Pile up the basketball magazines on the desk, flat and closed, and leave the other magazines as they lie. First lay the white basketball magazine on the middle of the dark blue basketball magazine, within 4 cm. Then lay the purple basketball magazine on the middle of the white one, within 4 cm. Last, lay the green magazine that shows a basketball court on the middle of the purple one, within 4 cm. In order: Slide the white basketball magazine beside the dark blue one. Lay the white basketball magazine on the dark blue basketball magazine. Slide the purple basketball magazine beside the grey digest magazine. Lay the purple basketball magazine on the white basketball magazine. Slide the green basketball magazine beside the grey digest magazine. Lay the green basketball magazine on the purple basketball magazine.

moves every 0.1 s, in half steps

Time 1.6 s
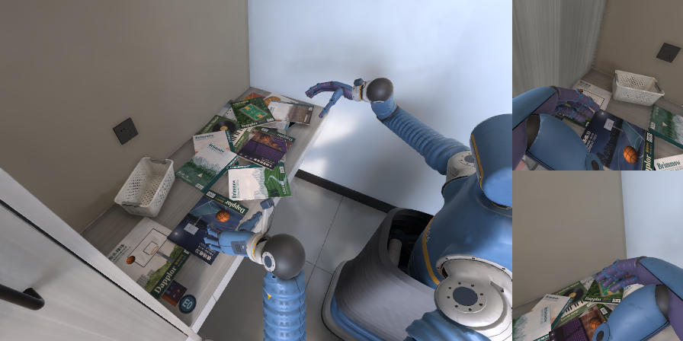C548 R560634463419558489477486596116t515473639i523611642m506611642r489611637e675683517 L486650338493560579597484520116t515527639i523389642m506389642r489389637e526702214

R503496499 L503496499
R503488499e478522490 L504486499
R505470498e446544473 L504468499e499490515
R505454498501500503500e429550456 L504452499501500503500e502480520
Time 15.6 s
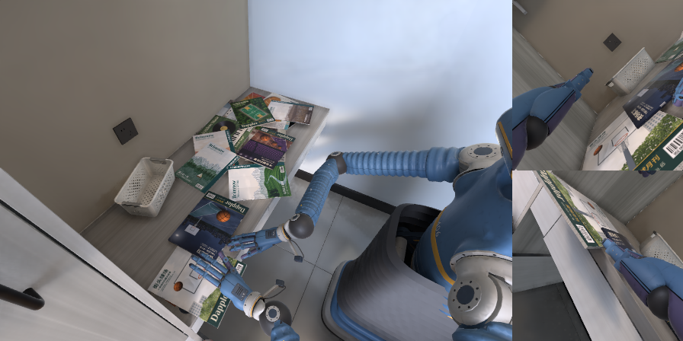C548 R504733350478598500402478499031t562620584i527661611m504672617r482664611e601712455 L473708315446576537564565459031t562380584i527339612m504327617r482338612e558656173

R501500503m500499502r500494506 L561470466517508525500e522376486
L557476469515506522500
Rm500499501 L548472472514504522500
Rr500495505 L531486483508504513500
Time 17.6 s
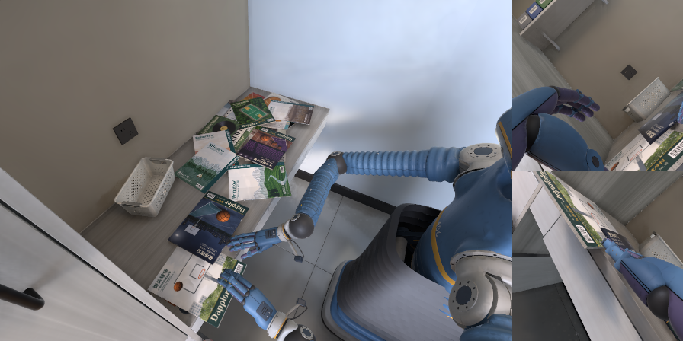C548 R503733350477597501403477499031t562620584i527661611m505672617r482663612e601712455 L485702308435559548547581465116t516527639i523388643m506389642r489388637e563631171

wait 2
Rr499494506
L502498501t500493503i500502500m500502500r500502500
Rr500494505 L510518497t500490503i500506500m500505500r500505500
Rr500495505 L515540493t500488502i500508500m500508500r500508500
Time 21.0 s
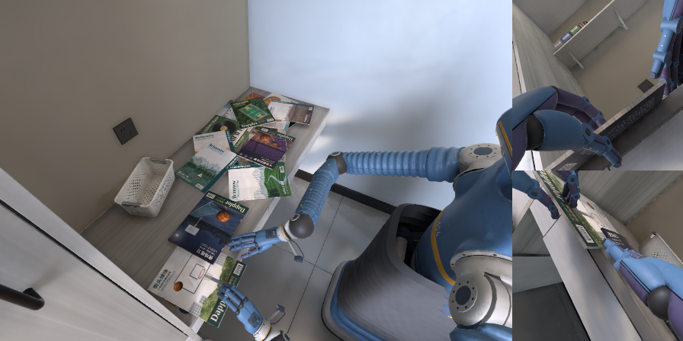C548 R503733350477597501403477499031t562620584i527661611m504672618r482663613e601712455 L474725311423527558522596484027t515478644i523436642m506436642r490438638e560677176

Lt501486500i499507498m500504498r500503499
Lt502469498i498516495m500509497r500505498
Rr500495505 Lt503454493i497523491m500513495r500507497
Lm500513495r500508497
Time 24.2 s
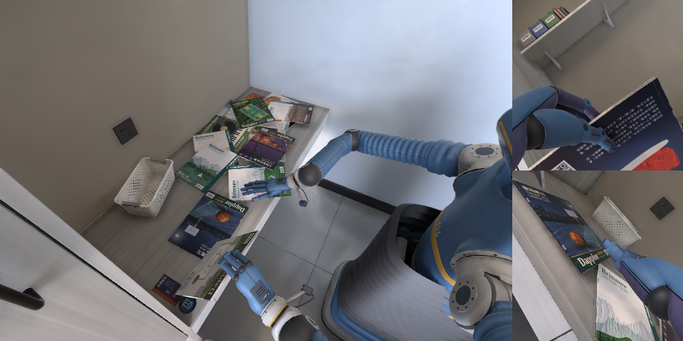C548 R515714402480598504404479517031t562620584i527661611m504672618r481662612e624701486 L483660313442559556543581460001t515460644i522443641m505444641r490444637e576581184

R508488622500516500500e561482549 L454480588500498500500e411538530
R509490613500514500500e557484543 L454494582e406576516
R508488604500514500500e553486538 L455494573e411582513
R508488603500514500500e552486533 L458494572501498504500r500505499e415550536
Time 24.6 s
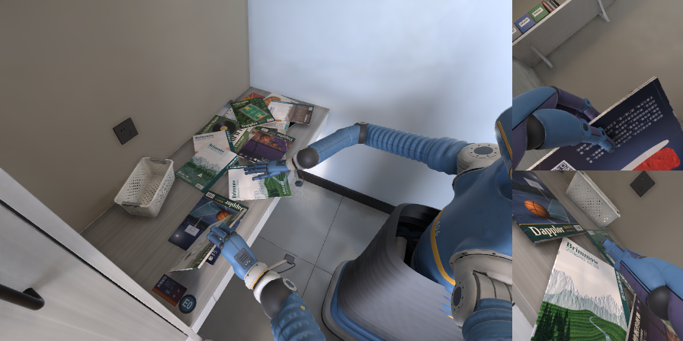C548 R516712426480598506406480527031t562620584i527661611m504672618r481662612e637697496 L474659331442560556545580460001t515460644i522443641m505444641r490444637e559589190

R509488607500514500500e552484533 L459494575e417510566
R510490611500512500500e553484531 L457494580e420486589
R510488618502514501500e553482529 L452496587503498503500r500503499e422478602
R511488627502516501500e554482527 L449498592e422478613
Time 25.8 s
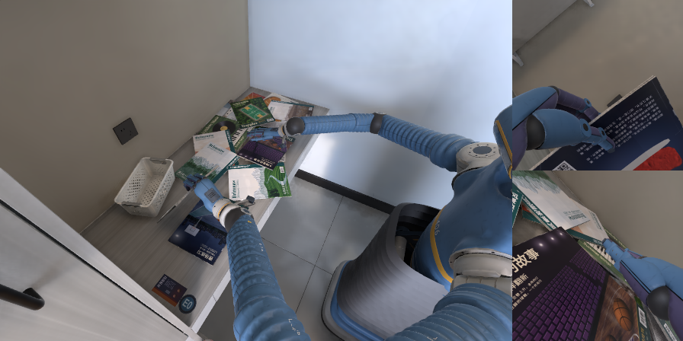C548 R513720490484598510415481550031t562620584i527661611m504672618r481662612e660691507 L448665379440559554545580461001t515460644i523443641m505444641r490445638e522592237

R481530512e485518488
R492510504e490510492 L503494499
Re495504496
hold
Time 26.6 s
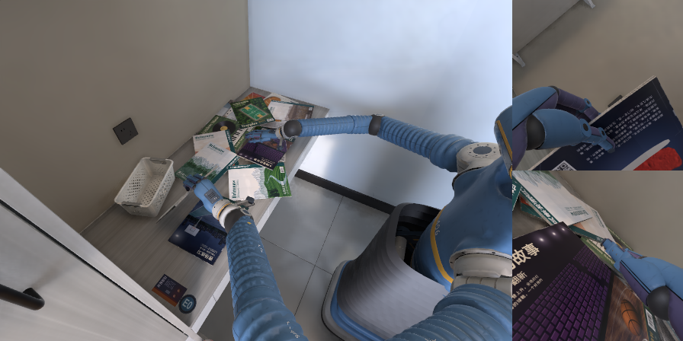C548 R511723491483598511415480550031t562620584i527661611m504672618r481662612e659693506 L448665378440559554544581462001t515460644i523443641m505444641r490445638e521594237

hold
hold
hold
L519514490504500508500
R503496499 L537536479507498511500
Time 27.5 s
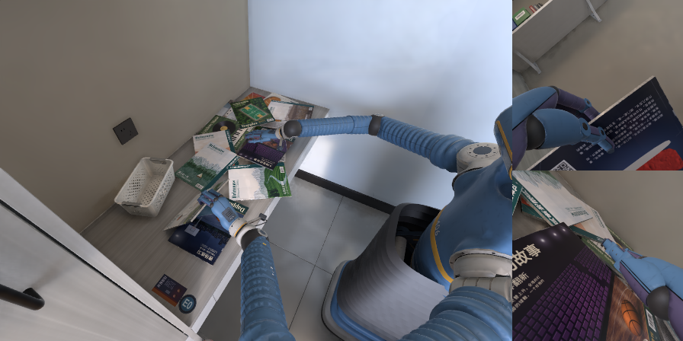C548 R511723491483598511416480550031t562620584i527661611m504672618r481662612e659693506 L459678372432546557535589470002t514460643i522443641m505444641r490444638e518607232

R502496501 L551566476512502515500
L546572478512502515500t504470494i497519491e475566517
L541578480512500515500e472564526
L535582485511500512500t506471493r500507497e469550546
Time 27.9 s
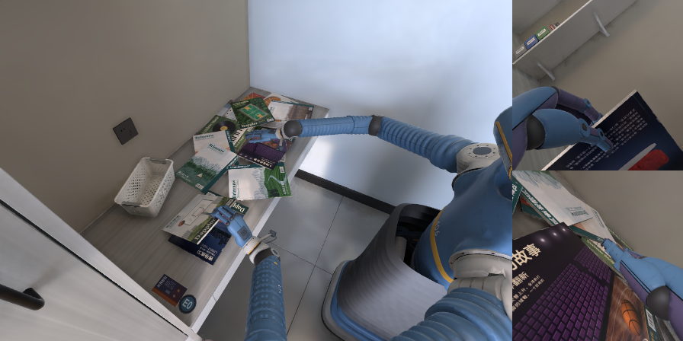C548 R511723491483598511415480550031t562620584i527661611m504672618r481662612e659693506 L468693367428533561525594478001t512459644i522443641m506443641r489443638e513621233

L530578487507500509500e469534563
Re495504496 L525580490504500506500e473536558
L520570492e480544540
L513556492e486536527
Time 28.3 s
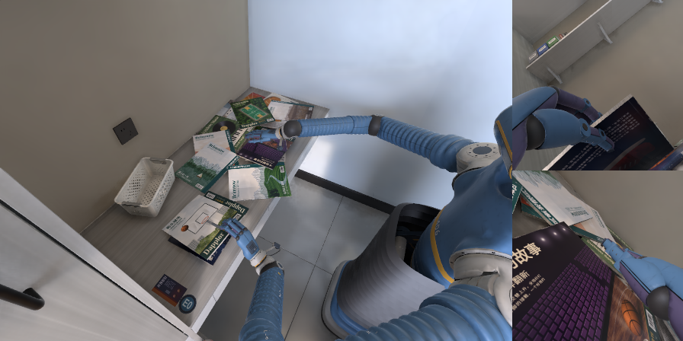C548 R511723491483598511415480550031t562620584i527661611m504672618r481662612e659693506 L473709365426525563519597483003t513459644i522441641m506441642r489442638e508629243

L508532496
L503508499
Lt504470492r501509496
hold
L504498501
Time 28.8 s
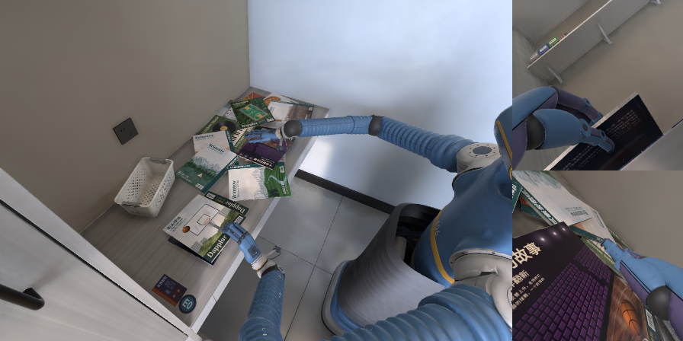C548 R511723491483598511416480550031t562620584i527661611m504672618r481662612e659693506 L474713364426525563518597483004t514459644i522440642m506440642r489442638e507632245

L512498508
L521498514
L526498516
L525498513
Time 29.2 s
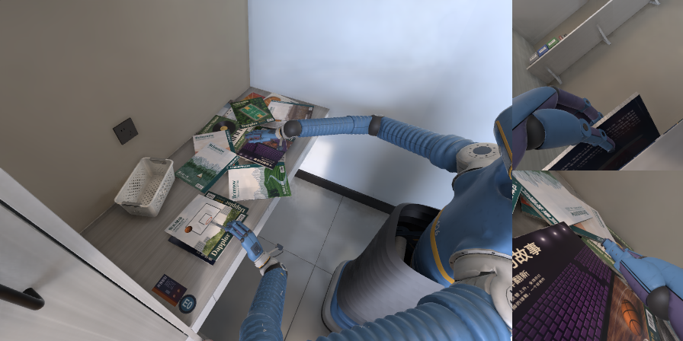C548 R511723491483598511415480550031t562620584i527661611m504672618r481662612e659693506 L477713366426525563518597483005t515460644i522440642m506440642r489442638e506633247

L516498508
hold
hold
hold
Lt501484497i499512496m500506498r500504499
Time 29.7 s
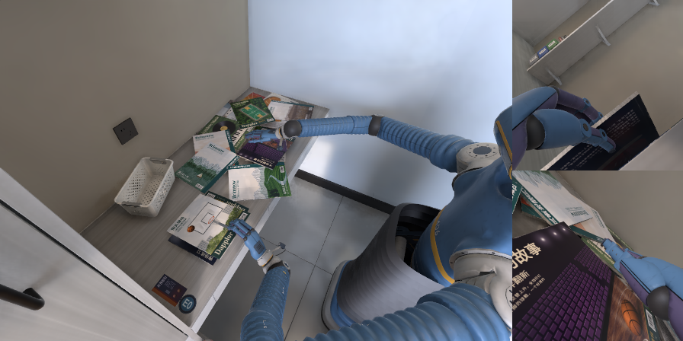C548 R511723491483598511415480550031t562620584i527661611m504672618r481662612e659693506 L479713367426525562518597483006t515460645i522439642m506440642r489442638e506634248

Lt500499500i500501500m500501500r500501500
Lt500499500i500499500m500499500r500499500
Lt500499500
Lt500498500i500500499m500499500r500499500
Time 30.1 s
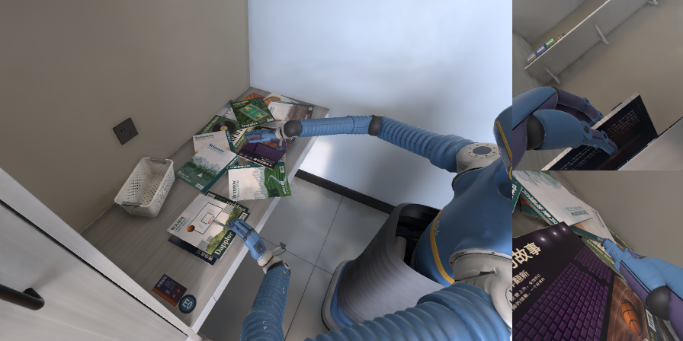C548 R511723491483598511415480550031t562620584i527661611m504672618r481662612e659693506 L479714368426526562520596482012t515464645i522437642m506438642r489440638e506633248

Lt500499500i500500499
Lt500503500i500496500m500496500r500495499
Lt500512500i500493500m500493499r500493499
Lt500517499r500495499
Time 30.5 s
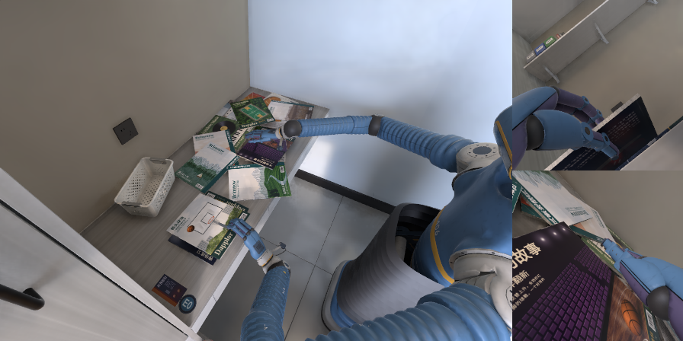C548 R511723491483598511416480550031t562620584i527661611m504672618r481662612e659693506 L479714368427527562520596482026t515473645i522432642m506433642r489434637e506633247

Lt500516498i501498500m500499500r501500500
Lt500510498i501502500r500503500
Lt500508498m500503500
L513498494i500503500m500503500e498498506
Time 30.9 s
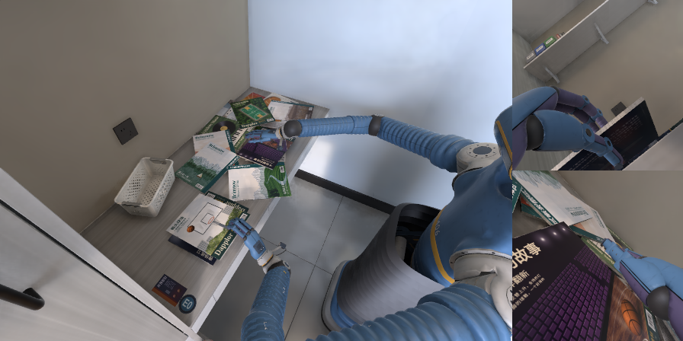C548 R511723491483598511416480550031t562620584i527661611m504672618r481662612e659693506 L479713367427527562520596482033t515482644i523433642m506434642r489436637e506633247

L535498485t499506499i500503500m500503500e500502500
L556494473i500503500m500503500e503506484
L568494462t499503499i500503500e506510477
R503498499 L561484447497500497500t499509498i500495500m500494500r500493500e515492457
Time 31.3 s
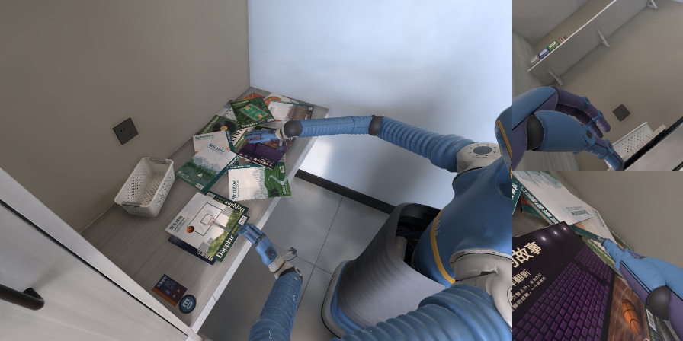C548 R511723491483598511415480550031t562620584i527661611m504672618r481662612e659693506 L491713361427528562521596482033t515484644i523436642m506437642r489436637e507633243

L542466430493498489500t500508499i500491500m500490500r500490500
L525456418488496485500i500490500m500489500r500489500
L517452415486496485500
L511454419488498485500t500502500e573456383
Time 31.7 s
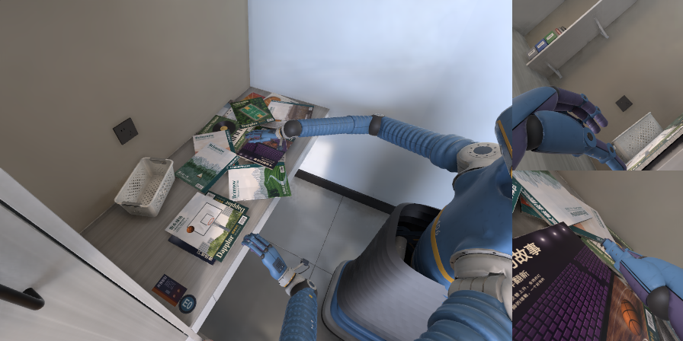C548 R511723491483598511416480550031t562620584i527661611m504672618r481662612e659693506 L496705343429540558531592474051t515491644i523426642m506425642r489424637e518625221

L501460430490498486500
L493462440491496488500e578496392
L494466445491496490500e589530379
R502496501 L506470451493498491500e586544393
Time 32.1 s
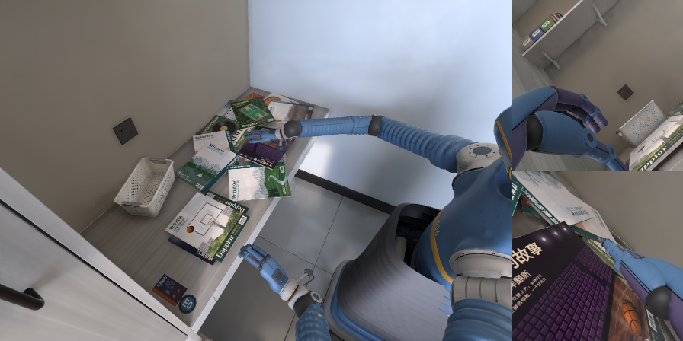C548 R511723491483598511415480550031t562620584i527661611m504672618r481662612e658693506 L495699331431550553539587469052t515492644i523425642m506425642r489424637e536624196

L519474458494498494500e579548407
L521480471496500494500e563548435
L513490488499500497500e530532468
Le505512493
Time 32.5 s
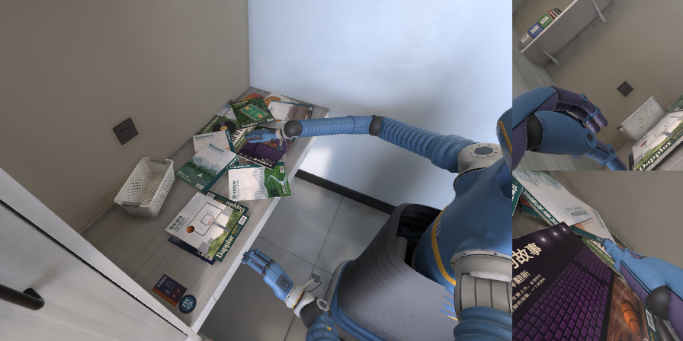C548 R511723491483598511416480550031t562620584i527661611m504672618r481662612e659693506 L498697326433553552542585467052t515492644i523425642m506425642r489424637e549633181

L502496501
R502496501
hold
hold
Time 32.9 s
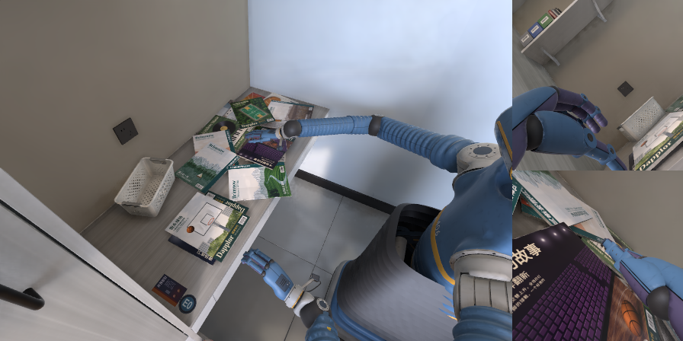C548 R511723491483598511415480550031t562620584i527661611m504672618r481662612e658693506 L498697326433553552542585468052t515492644i523425642m506425642r489424637e550634180

L503496499
L503496499
L503496497
R503496499
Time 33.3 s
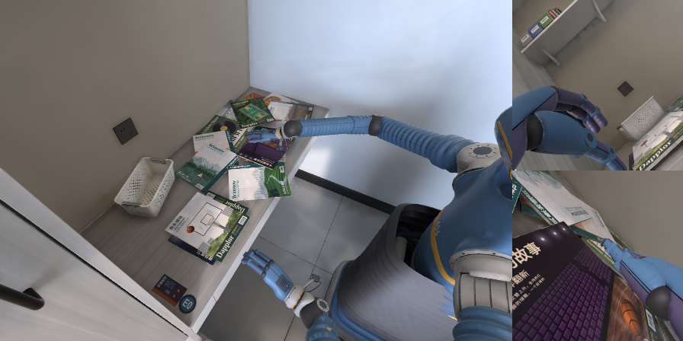C548 R511723491483598511416480550031t562620584i527661611m504672618r481662612e659693506 L498697325433553552542585467052t515492644i523425642m506425642r489424637e550635180

hold
hold
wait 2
L501496496
L500496494500498500500e496496505
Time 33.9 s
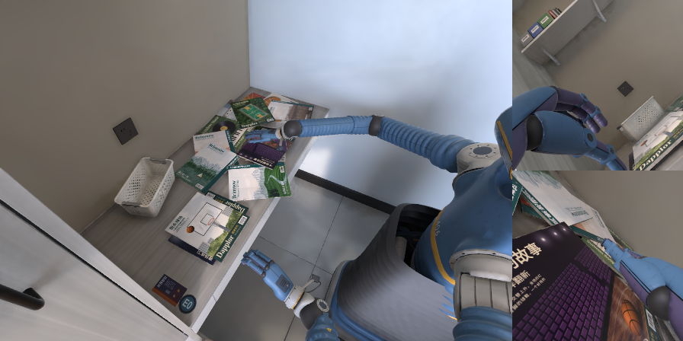C548 R511723491483598511415480550031t562620584i527661611m504672618r481662612e659693506 L498697325433553552542585468052t515492644i523425642m506425642r489424637e551635179

L499496491500496500500e497496503
L498498489502496501500e497496501
L497500484501496503500
L496500482501494503500
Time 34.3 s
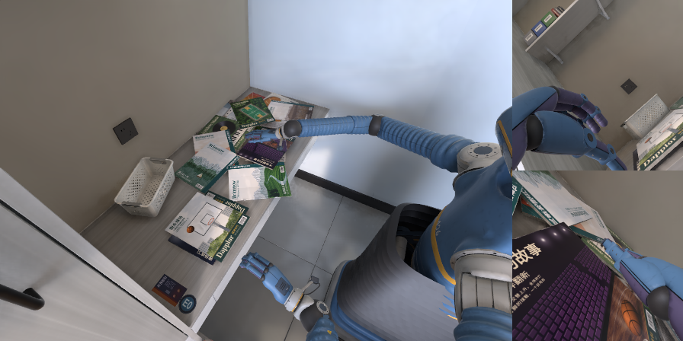C548 R511723491483598511415480550031t562620584i527661611m504672618r481662612e659693506 L497697323431552550542585470052t515492644i523425642m506425642r489424637e552636178

R502498501 L497502480500492500500e507510492
L497502478502492501500e509512493
L495502477502492501500e512516489
L496506475502492501500e517526487
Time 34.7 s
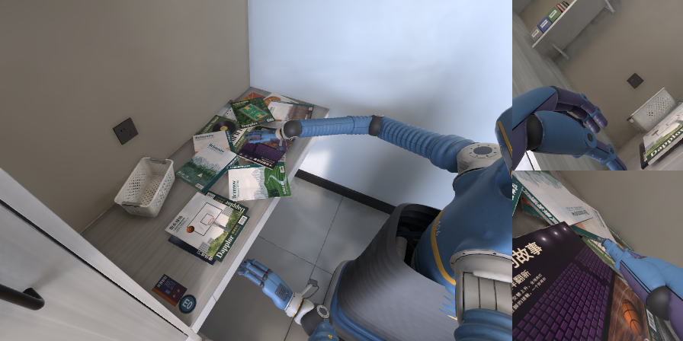C548 R511723491483598511415480550031t562620584i527661611m504672618r481662612e659693506 L495699318428552547544586473052t515492644i523425642m506425642r489424637e555640176

L498506476502492501500e519532488
L498508476503490499500e518542485
L498510476504490499500e520550484
L499514478504490499500e522554485
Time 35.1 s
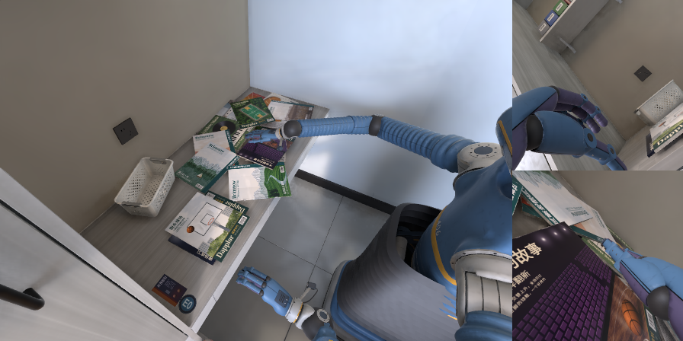C548 R511723491483598511415480550031t562620584i527661611m504672618r481662612e659693506 L494702313425551543546586479052t515492644i523425642m506425642r489424637e558646173

L502514482504490499500e524560485
L503516484504490499500e525564488
L504516489504490499500e523570489
L504518495505492498500e521574495
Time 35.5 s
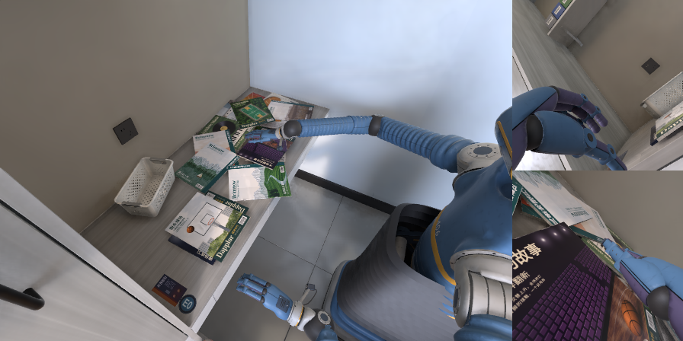C548 R511723491483598511415480550031t562620584i527661611m504672618r481662612e658693506 L494706311423550539548586485052t515492644i523425642m506425642r489424637e562656171

L508522501505492498500e515576501
L511524506505492498500e511578504
L511524512506494496500e509578510
L512524519506494496500e504576514
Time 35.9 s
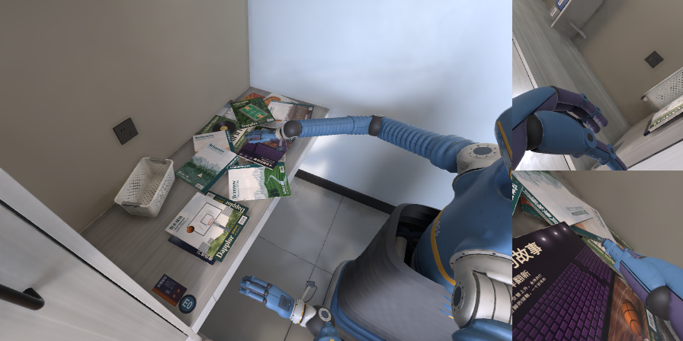C548 R511723491483598511415480550031t562620584i527661611m504672618r481662612e658694506 L495712312422551537551585491052t515492644i523425642m506425642r489424637e564671172

L514522526506496496500e499574521
L518522534506498496500e496578528
L520524541508498496500e491578531
L519520547507500498500e485572537
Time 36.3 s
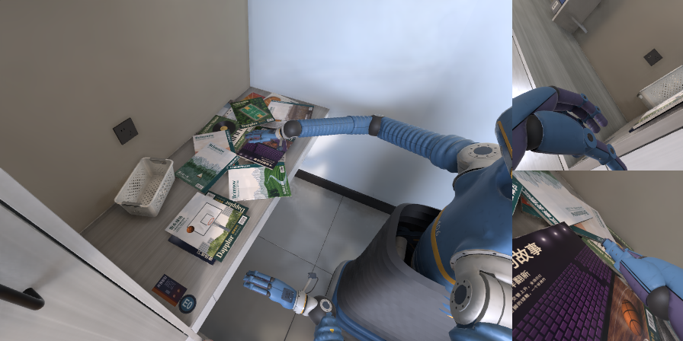C548 R511723491483598511415480550031t562620584i527661611m504672618r481662612e658693506 L499718320423551538554584496052t515492644i523425642m506425642r489424637e563686177

L521518554505502498500e481568542
L526516560506502496500e479570548
L528512565506504496500e475566553
L530508572505506498500e470558555
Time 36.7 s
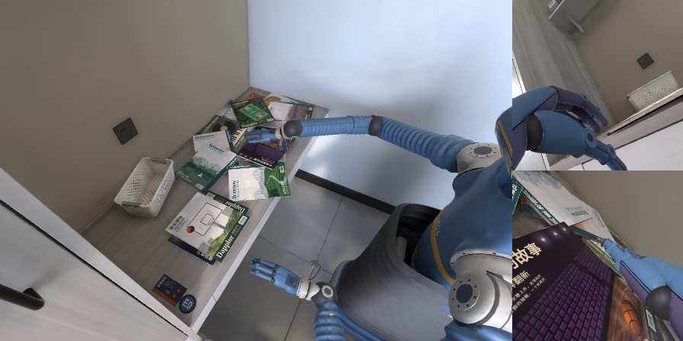C548 R511723491483598511415480550031t562620584i527661611m504672618r481662612e658693506 L504722333425551541556583498052t515492644i523425642m506425642r489424637e559700186

L533506575503508499500e466554560
L536502578503508499500e463548563
L538500579503510499500e460544566
L539494582502510501500e458538570
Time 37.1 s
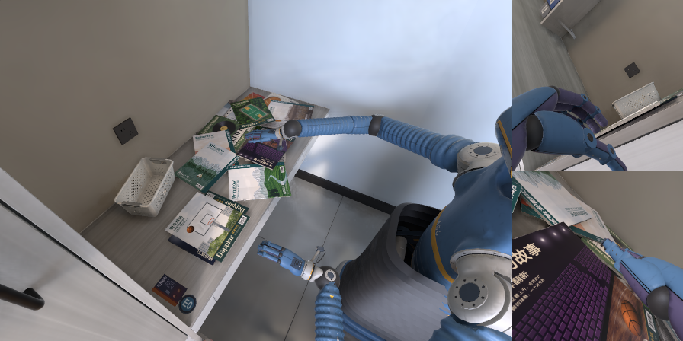C548 R511723491483598511416480550031t562620584i527661611m504672618r481662612e658693506 L511723350428551547556583496052t515492644i523425642m506425642r489424637e551710199

L542494580502512501500e458534572
L544488581502512501500e455524573
L547488578501512503500e455520575
L547484578501514504500e455514575
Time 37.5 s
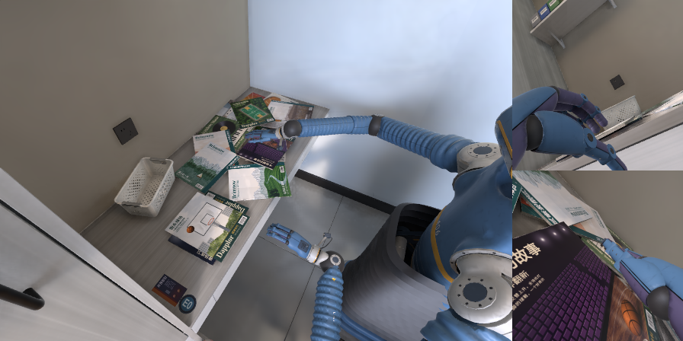C548 R511723491483598511416480550031t562620584i527661611m504672618r481662612e658693506 L521721367431549553554584493052t515492644i523425642m506425642r489424637e542716215

L548486574499514504500e457508574
L548484570499514504500e457502574
L549482566498514506500e457496574
L550484562495514507500e460496573
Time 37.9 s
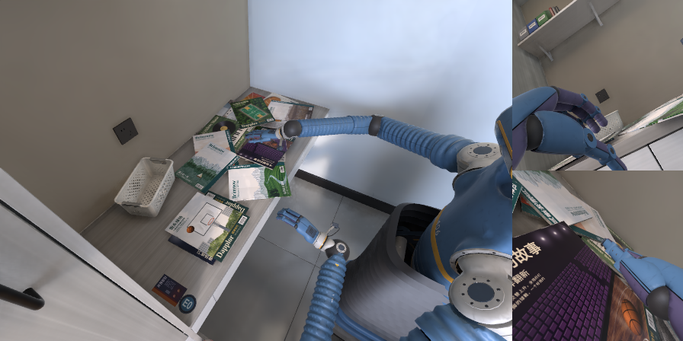C548 R511723491483598511415480550031t562620584i527661611m504672618r481662612e659693506 L531718382434547559550586486052t515492644i523425642m506425642r489424637e533717231

L548482557497512508500e460490571
L547482553497512508500e464486568
L547484548495512507500e465482564
L544486543495512507500e468482561
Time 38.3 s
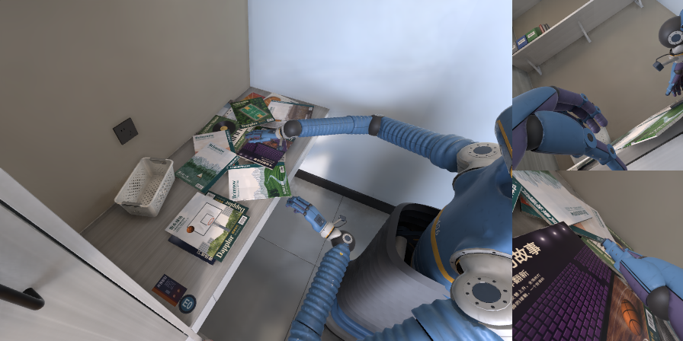C548 R511723491483598511416480550031t562620584i527661611m504672618r481662612e659693506 L541715394437545563543588480052t515492644i523425642m506425642r489424637e526715246

L541486540497512508500e469480557
L539488535497512508500e473478554
L537488532495510507500e476478551
L533488526495508507500e480478546
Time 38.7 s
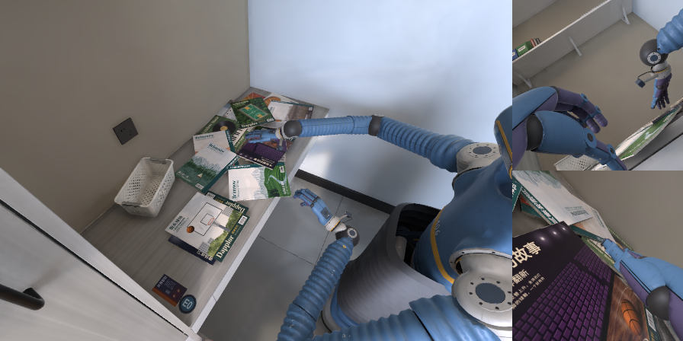C548 R511723491483598511416480550031t562620584i527661611m504672618r481662612e659693506 L549713402439543566536590475052t515492644i523425642m506425642r489424637e520711258

L532488524497508508500e481478542
L528492518497508508500e483478536
L524494517495506507500e484482533
L521492514496506505500e486482527
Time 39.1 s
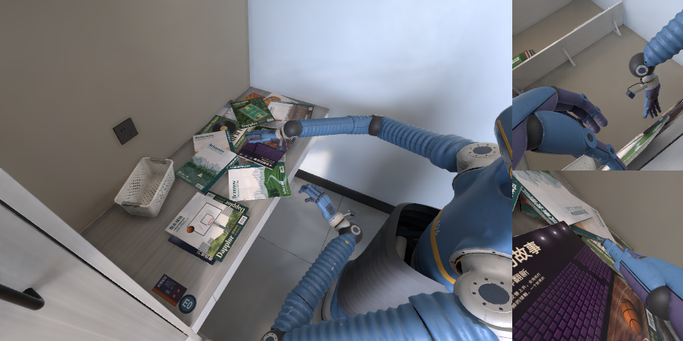C548 R511723491483598511416480550031t562620584i527661611m504672618r481662612e659693506 L555712406440542568530591471052t515492644i523425642m506425642r489424637e516707266

L518494510499506504500e490484522
L514494507499504504500e491488518
L511496504499502504500e495490515
L508496503e497492509
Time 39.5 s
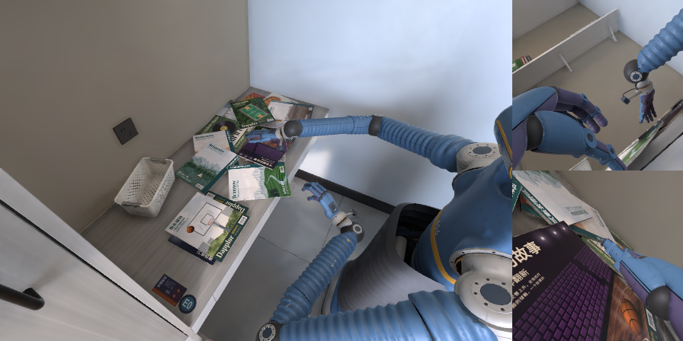C548 R511723491483598511416480550031t562620584i527661611m504672618r481662612e659693506 L558711408441541569527591469052t515492644i523425642m506425642r489424637e514704270

L504496501e498496506
hold
hold
hold
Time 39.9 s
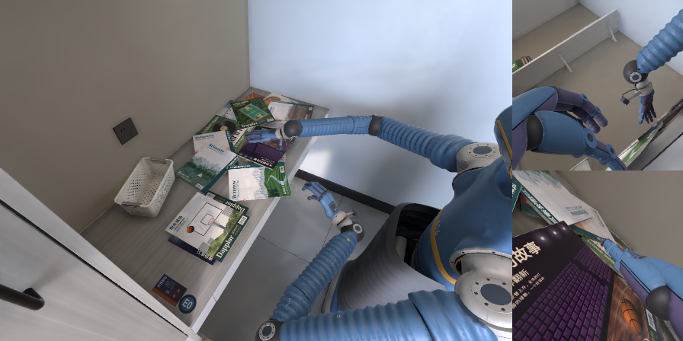C548 R511723491483598511416480550031t562620584i527661611m504672618r481662612e659693506 L558711408441541569527591469052t515492644i523425642m506425642r489424637e514704271

hold
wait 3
L499498496
hold
hold
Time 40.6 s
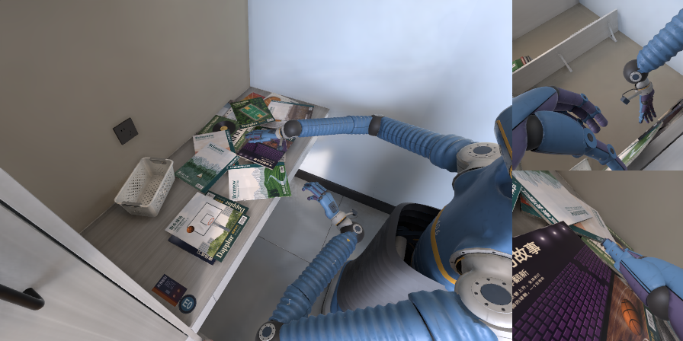C548 R511723491483598511416480550031t562620584i527661611m504672618r481662612e659693506 L558712408441541569527591469052t515492644i523425642m506425642r489424637e514704271

hold
R501498498
R502502501
R502506501
R502508501
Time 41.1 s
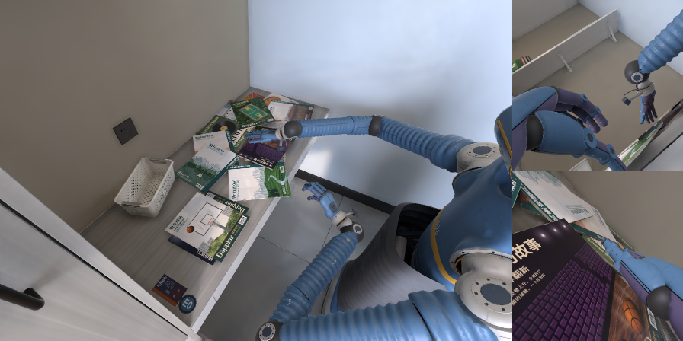C548 R511725492483598511416480550031t562620584i527661611m504672618r481662612e659694506 L558712408441541569527591469052t515492644i523425642m506425642r489424637e514704271

R502508501
R502508501
R503508499
R501508498
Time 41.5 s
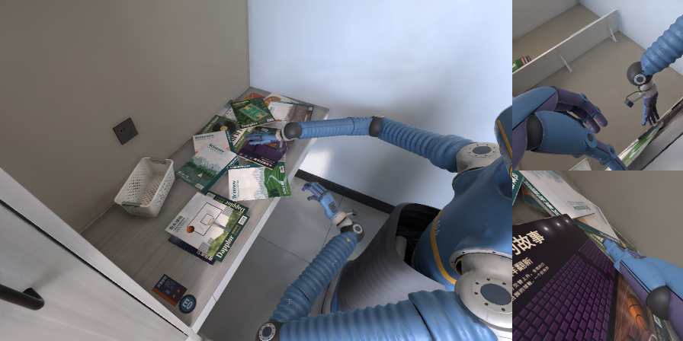C548 R511727492483598511415480550031t562620584i527661611m504672618r481662612e660695506 L558712408441541569527591469052t515492644i523425642m506425642r489424637e514704271

R501508498
R501506498
R501506498
R501508498
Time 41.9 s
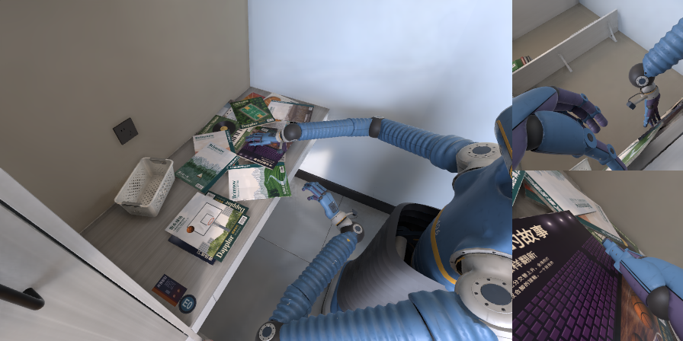C548 R511730492483598511416480550032t562620584i527661611m504673617r481662612e660696505 L558711408441541569527591469052t515492644i523425642m506425642r489424637e514703271

R501510496e496502499
R501510498m501499501
R501510498m501498502
R501494498500500500500m501497503r500500501
